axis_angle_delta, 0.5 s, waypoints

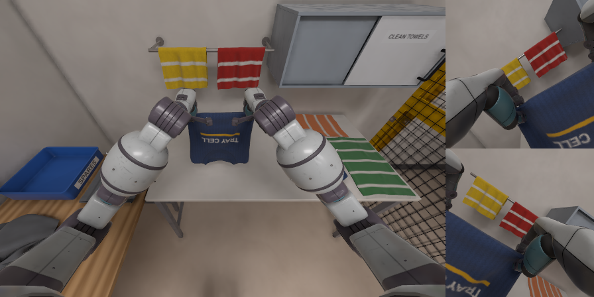R 683 -106 393, 52 2 -85, 85 3 53, 8, tips 21 35 154, 30 63 155, 3 63 156. L 678 123 392, 52 2 -85, -85 -4 -52, 7, tips 20 -34 153, 30 -60 154, 4 -63 156. Base. Head 0 46. Camera 117 0 764, 69 0 -72, 0 -100 0

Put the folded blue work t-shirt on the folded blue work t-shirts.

right position: 0.0 0.0 0.0; rotation: -0.10 -0.99 -0.06 0.1; gripper: 0.0; thumb: 0.4 3.8 -1.4; index: -0.2 -2.4 -1.1; middle: 0.3 -1.2 -0.7
left position: 0.0 0.0 0.0; rotation: 0.43 -0.90 -0.06 0.1; gripper: 0.0; thumb: 0.4 -3.7 -1.3; index: -0.3 2.1 -1.0; middle: 0.3 1.2 -0.7
base: -0.2 -1.0 0.1
